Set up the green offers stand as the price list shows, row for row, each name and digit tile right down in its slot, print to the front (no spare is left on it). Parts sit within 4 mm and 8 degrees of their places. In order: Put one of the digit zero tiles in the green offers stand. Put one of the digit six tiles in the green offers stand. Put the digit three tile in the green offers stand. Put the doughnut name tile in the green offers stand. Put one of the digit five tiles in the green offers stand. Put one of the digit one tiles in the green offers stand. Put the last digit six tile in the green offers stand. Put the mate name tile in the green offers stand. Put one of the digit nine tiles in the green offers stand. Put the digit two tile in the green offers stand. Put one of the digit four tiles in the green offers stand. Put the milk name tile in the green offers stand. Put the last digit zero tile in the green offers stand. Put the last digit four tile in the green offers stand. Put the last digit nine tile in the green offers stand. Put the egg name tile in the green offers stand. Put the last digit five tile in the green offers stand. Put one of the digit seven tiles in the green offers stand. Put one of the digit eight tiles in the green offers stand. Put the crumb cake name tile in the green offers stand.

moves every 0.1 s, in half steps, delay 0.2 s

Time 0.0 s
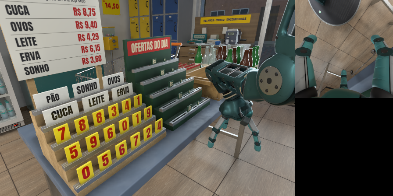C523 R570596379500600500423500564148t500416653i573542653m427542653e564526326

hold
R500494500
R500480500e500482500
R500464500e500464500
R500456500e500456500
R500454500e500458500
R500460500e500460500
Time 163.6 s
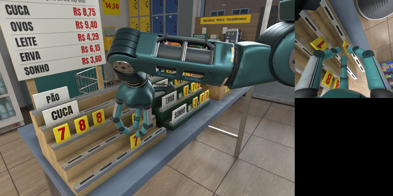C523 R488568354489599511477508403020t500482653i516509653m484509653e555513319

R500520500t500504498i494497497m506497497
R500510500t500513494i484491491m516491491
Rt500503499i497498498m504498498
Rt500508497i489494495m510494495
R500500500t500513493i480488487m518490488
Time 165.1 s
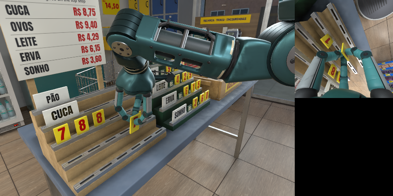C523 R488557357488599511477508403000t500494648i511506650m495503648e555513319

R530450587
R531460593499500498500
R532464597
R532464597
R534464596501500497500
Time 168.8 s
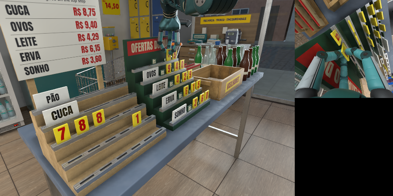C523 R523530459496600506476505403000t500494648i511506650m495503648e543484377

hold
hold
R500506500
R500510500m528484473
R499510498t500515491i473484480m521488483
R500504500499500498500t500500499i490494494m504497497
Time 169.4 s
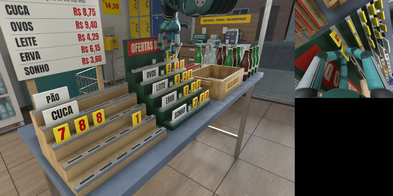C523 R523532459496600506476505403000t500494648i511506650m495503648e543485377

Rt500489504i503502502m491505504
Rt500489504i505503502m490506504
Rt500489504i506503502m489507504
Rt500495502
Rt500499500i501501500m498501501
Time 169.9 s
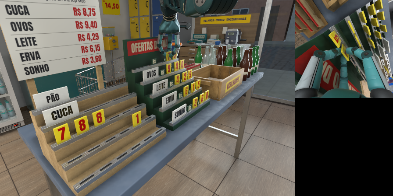C523 R523532459497600506476505403014t500484652i514508652m487507651e543485377

R499498498
R499488498
R500478500
R498458501
R499438498
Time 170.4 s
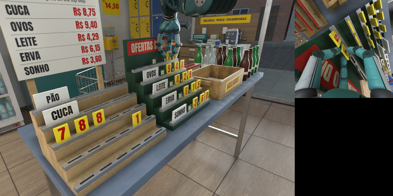C523 R523531459496600506476505403021t500482652i516509652m484509653e543485377

R495424491
R486422480
R474440459
R462468437
R450500423499500503500
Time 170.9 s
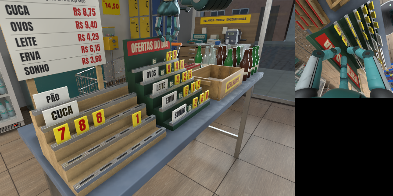C523 R521513456496600506476505403021t500482652i516509652m484509653e541482379

R446524418
R447536415500500500500
R447536415501500502500
R447536415
R447536415501498502500
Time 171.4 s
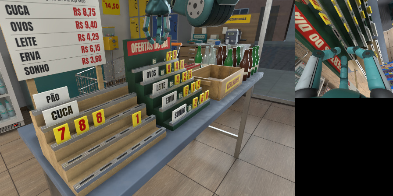C523 R507516434495600507476506403021t500482652i516509652m484509653e536492366

R447536415501498504500
R447536415
R448536417501500502500
R448536417501500504500
R448536417
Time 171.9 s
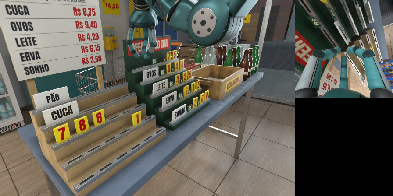C523 R493526410492599509477507403021t500482652i516509652m484509653e534501349

R447536415501498504500
R447536415
R448536417501500502500
R448536417
R448536417499500503500
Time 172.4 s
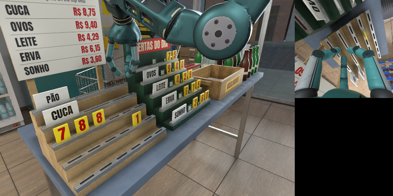C523 R478536387490599511477508403021t500482652i516509652m484509653e534505335

R449536421
R454534428
R464532443
R473530457
R484524474
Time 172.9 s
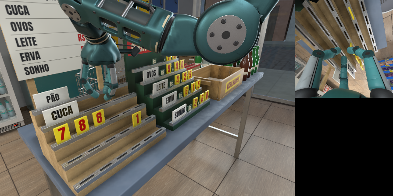C523 R465545366489599511477508403021t500482652i516509652m484509653e530505327

R491516488
R497508497
R500502500
hold
hold
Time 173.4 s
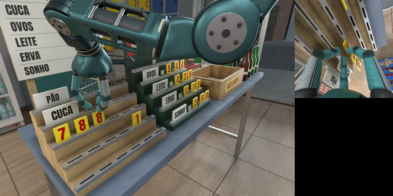C523 R462550361489599511477508403021t500482652i516509652m484509653e528505324

R500514500
R500528500
R502532499
R502530499t500502500i498499500m503498500
R500522500t500503499i495497498m505497498
R500510500t500513494i483490490m518490490
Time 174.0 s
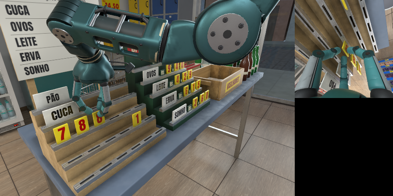C523 R462555361489599510477507403021t500482652i516509652m484509653e529505324

R500502500t500502500i498499500m502499500
Rt500507496i490494494m510494494
Rt500516490i477487483m522487483
Rt500526482i466480469m533481469
R498496501m530483471
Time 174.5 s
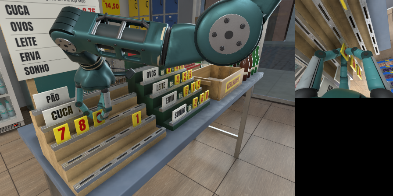C523 R462558360488599510477507403007t500488650i511507651m491505650e529505324

R498486501m529483472
R499466503t500520486m529483473
R499446503
R507434512
R518424530
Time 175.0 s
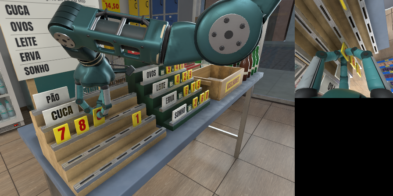C523 R462555360488599510477507403000t500494647i511506650m495503648e529505324

R530428551
R540444568
R547460581
R551468585499500498500
R552472587
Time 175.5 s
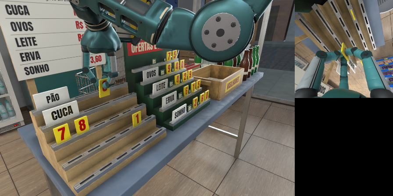C523 R468536371488599510477507403000t500494647i511506650m495503648e529504329

R550474588499500498500
R550474588
R550474588499500498500
R552474587499500496500
R552474587
